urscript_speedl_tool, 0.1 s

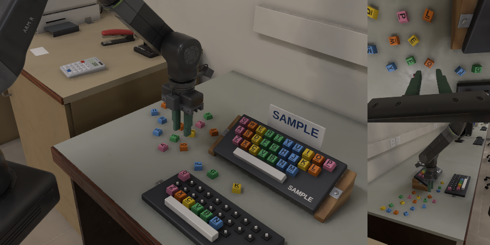R -3 584 906, 0 100 -1, 70 0 -72, 30. Base. Camera 654, 0 53 85, 100 0 0

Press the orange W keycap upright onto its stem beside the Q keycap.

speedl(in_tool([0.170, -0.179, 0.030, -0.02, -0.01, -0.03]), a=5)
rq_move(185)
set_base([0.000, 0.000, 0.00])
